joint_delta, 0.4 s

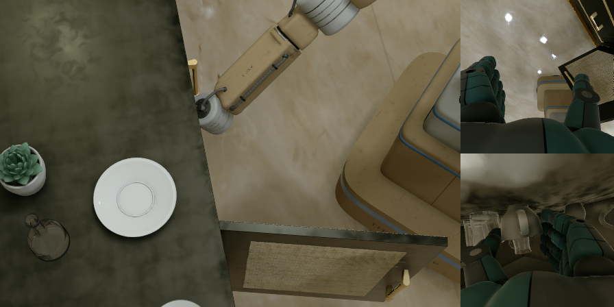R joints 20 28 43 -42 -57 26, 473 -735 82, 12 -88 -46, 99 5 16, 77, tips 0 -85 177, 43 18 187, 14 18 187, -14 18 187, -43 18 187. L joints 57 16 61 18 -113 99, 675 241 325, 0 0 -100, 0 -100 0, 156, tips 0 97 180, 43 -93 183, 14 -93 183, -14 -93 183, -43 -93 183. Torso joints 378. Camera 960 -128 1653, -30 -19 -93, -56 83 1

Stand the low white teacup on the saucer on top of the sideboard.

R492492527500485488485t500518504i500490497m500490497r500490497l500490497
